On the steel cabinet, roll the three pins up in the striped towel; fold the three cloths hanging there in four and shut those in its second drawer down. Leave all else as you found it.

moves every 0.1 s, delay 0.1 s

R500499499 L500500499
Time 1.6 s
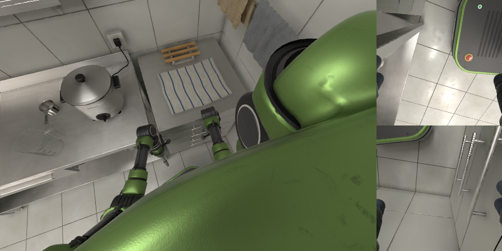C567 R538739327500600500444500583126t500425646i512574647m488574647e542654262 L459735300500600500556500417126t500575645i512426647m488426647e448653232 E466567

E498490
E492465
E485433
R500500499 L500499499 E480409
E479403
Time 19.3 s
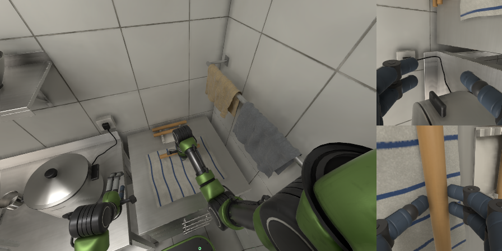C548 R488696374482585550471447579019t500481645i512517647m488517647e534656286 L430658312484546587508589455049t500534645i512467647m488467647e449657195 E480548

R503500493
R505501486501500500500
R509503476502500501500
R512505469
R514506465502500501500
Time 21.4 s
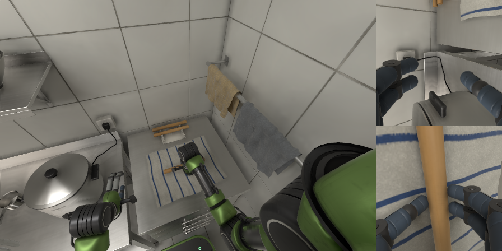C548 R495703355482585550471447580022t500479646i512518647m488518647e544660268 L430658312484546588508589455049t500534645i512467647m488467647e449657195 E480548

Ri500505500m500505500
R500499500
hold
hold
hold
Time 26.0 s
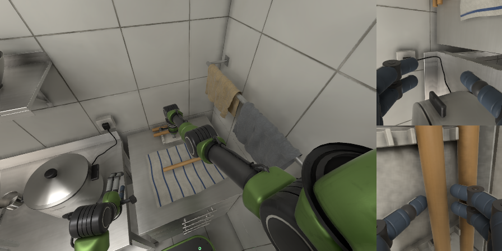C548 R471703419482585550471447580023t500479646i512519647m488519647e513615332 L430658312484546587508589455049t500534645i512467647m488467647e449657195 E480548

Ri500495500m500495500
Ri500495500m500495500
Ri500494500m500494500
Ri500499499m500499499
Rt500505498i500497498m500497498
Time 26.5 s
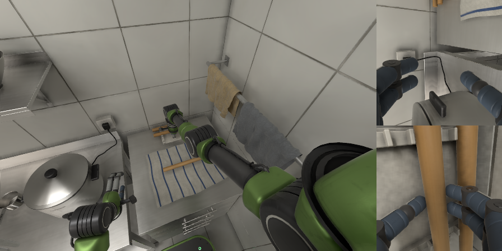C548 R471702419482585550471447580021t500476645i512515647m488515647e513615332 L430658312484546588508589455049t500534645i512467647m488467647e449657195 E480548

Rt500510497i500495497m500495497
Rt500512496i500493497m500492497
Rt500511497
Ri500493498
hold
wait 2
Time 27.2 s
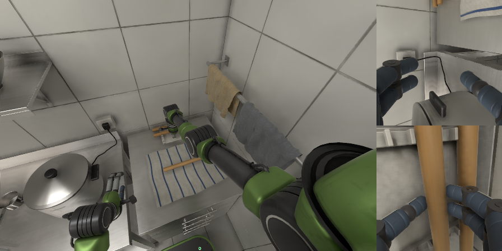C548 R471703419482585550471447580019t500479645i512515646m488515646e513615332 L430658312484546588508589455049t500534645i512467647m488467647e449657195 E480548

R501496498
R501492498
R501486497
R502481495
R505479487501500500500
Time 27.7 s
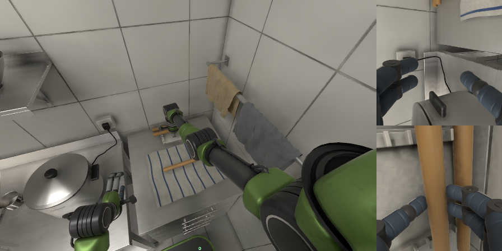C548 R471699418482585550471447580019t500479645i512515646m488515646e514619330 L430658312484546587508589455049t500534645i512467647m488467647e449657195 E480548

R508479478502500501500
R513484465503500501500
R517488455504500501500
R519493448504500501500
R521496445504500501500
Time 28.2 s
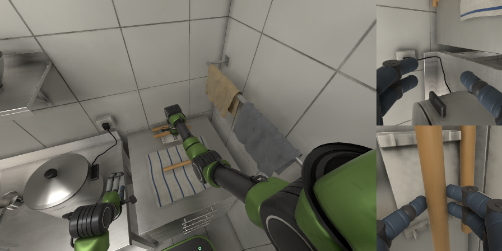C548 R476694406481583553472444578019t500479645i512515646m488515646e521640313 L430658312484546588508589455049t500534645i512467647m488467647e449657195 E480548

R521498444504500501500
R521499444504500501500
R521500444503500502500
R521501444503500502500
R521501444
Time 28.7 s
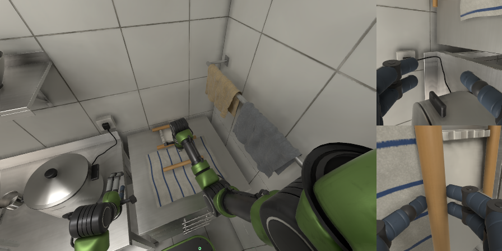C548 R485694382479579557473439575019t500479645i512515646m488515646e532654291 L430658312484546588508589455049t500534645i512467647m488467647e449657195 E480548

R521501445
R521501445501500500500
R520502445
R520503447
R518504451499500500500
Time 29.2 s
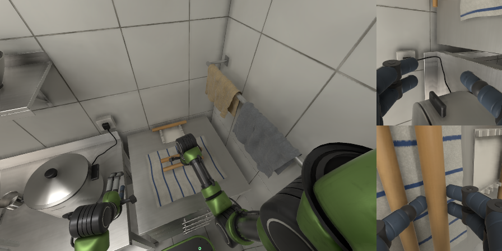C548 R493694362479579558473438574019t500479645i512515646m488515646e542660271 L430658312484546588508589455049t500534645i512467647m488467647e449657195 E480548

R515506461498500499500
R511509471497500499500
R507512482496500498500
R504514489495500498500
R502514493495500498500
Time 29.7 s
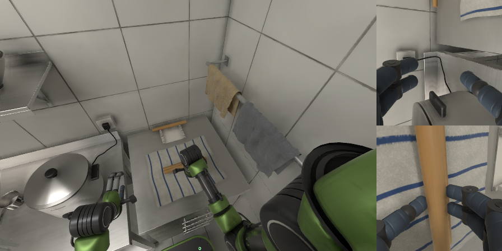C548 R497699351480582554472442577019t500479645i512515646m488515646e547661262 L430658312484546587508589455049t500534645i512467647m488467647e449657196 E480548

R502514495495500498500
R502511496496500499500
R501508497497500499500
R501505498
hold
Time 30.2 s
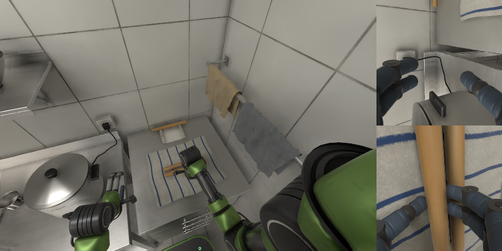C548 R497703350482584550471446579019t500479645i512515646m488515646e547661263 L430658312484546587508589455049t500534645i512467647m488467647e449657196 E480548

hold
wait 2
Rt500505499i500496499m500496499
R500498500t500499500i500499500m500499500
Rt500499500i500502500m500502500
R500498501t500498500i500503500m500503500
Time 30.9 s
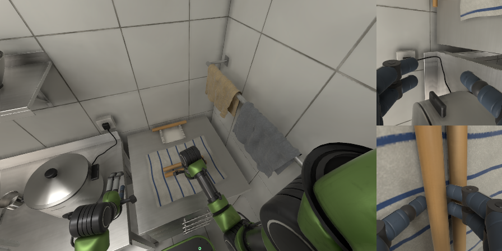C548 R497703350482585550471447579022t500477645i512516647m488516647e547661263 L430658312484546587508589455049t500534645i512467647m488467647e449657196 E480548

R500498501t500497500i500504500m500504500
Ri500505500m500505500
R500499500t500499500i500506500m500506500
Rt500501500
hold
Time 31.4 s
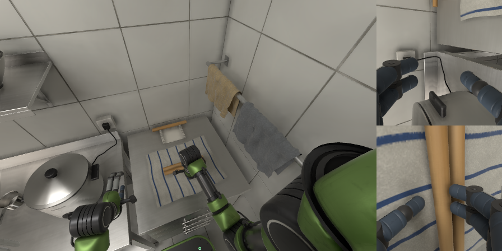C548 R497703350482585550471447579030t500474645i512522647m488522647e546661264 L430658312484546587508589455049t500534645i512467647m488467647e449657196 E480548

R500499499
Rm500501500
hold
Rt500498501i500502500m500502500
R500496499
R500491499502500501500
R500484500504500502500t500499500
R500479502506500502500
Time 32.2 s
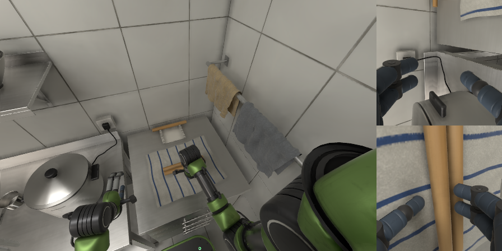C548 R497701351481584551471445579034t500474646i512525647m488525647e547661263 L430658312484546587508589455049t500534645i512467647m488467647e449657195 E480548

R497478510506500502500
R493479520506500502500
R488484533
R484489542503500501500
R482492548502500501500
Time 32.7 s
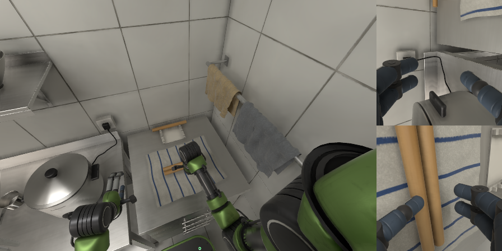C548 R493693360479580557473439575035t500473646i512525647m488525647e543660270 L430658312484546588508589455049t500534645i512467647m488467647e449657196 E480548

R481493551
R481493552502500501500
R481493552
R481494551
R481495552500500500500
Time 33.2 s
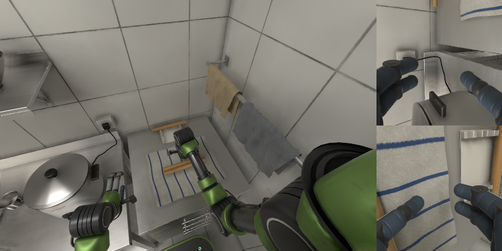C548 R486691378479578558473438574035t500473646i512525647m488525647e534656287 L430658312484546587508589455049t500534645i512467647m488467647e449657195 E480548

R481496552499500499500
R481497552498500499500
R481498552497500499500
R481498552497500499500
R481498551496500499500
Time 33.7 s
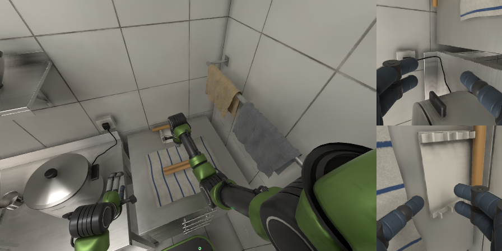C548 R478691400480580556472440575035t500473646i512525647m488525647e524644307 L430658312484546587508589455049t500534645i512467647m488467647e449657195 E480548

R483499547497500499500
R486498538497500499500
R490499527
R495498515
hold
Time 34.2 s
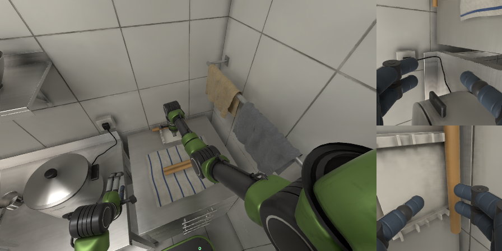C548 R472691416481583553472444578035t500473646i512525647m488525647e517629323 L430658312484546587508589455049t500534645i512467647m488467647e449657195 E480548

hold
hold
hold
hold
R500499500 L500500499
Re499500502 L500502499e500503500
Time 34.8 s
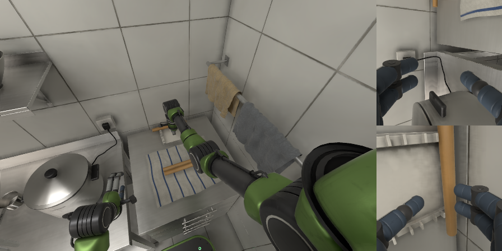C548 R472691417481583553472444578035t500473646i512525647m488525647e517628324 L430658312484546588508589455049t500534645i512467647m488467647e449657195 E480548

Re499505502 L500506499e500507500
Re499510501 L501511499e500512501
Re500515501 L501515499e500517501
Re499519501 L501519499e500521501
R500498499e499522501 L500522499e500524501
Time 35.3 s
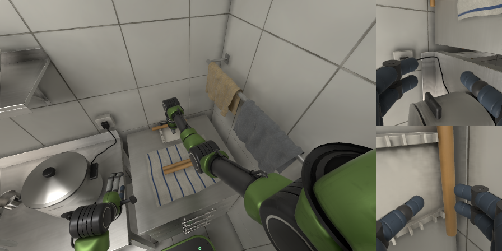C548 R472685417481583553472444578035t500473646i512525647m488525647e516627324 L430659312484546588508589455049t500534645i512467647m488467647e449656195 E480548

Re499523502 L500524499e500526501
Re499524502 L500525499e500527501
Re499524503 L501526499e500527501
R501499499e499523503 L501527499e500528501
Re498523504 L501526499e500528501
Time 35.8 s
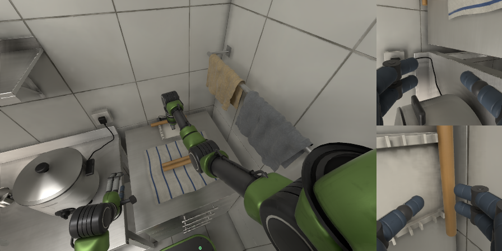C548 R472676417481583553472444578035t500473646i512525647m488525647e516628324 L430659312484546588508589455049t500534645i512467647m488467647e449657194 E480548

Re498521504 L501524499e500527502
Re498519504 L500522499e500525502
Re498515504 L500518499e500521502
Re498512503 L500515499e500517501
R500500499 L501511499e500512501
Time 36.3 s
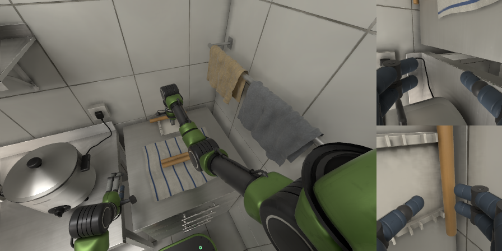C548 R472666417481583553472444578035t500473646i512525647m488525647e516626325 L430658311484546588508589455049t500534645i512467647m488467647e449657195 E480548

hold
hold
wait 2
R500501502
R498503507
R496506513
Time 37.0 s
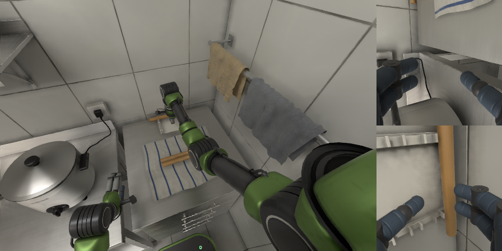C548 R472665418481583553472444578035t500473646i512525647m488525647e515625326 L430658312484546588508589455049t500534645i512467647m488467647e449657195 E480548

R494508517499500500500
R494510519
R494511517
R496511513
R498510509
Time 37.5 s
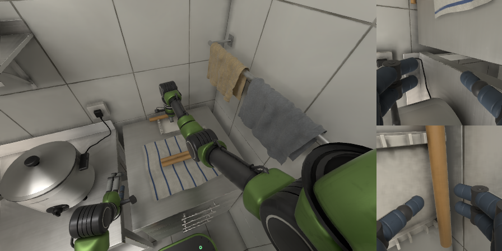C548 R469669424481583552471445578035t500473646i512525647m488525647e513616332 L430658311484546587508589455049t500534645i512467647m488467647e449657195 E480548

R499507504
hold
hold
hold
hold
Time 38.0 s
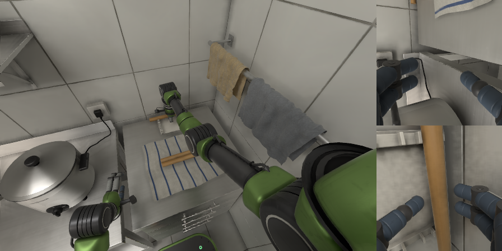C548 R468672426481583552472444578035t500473646i512525647m488525647e513614333 L430658311484546588508589455049t500534645i512467647m488467647e449657195 E480548

R500502501
R499505503
R498510506
R498513508
R498512507
R499508505
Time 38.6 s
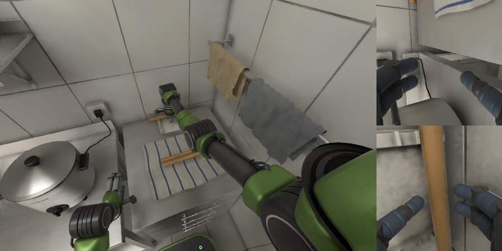C548 R468675429481583552472445578035t500473646i512525647m488525647e511606337 L430658311484546588508589455049t500534645i512467647m488467647e449657195 E480548

R500504502
hold
hold
Rt500503500i500495500m500496500
Rt500504500m500495500
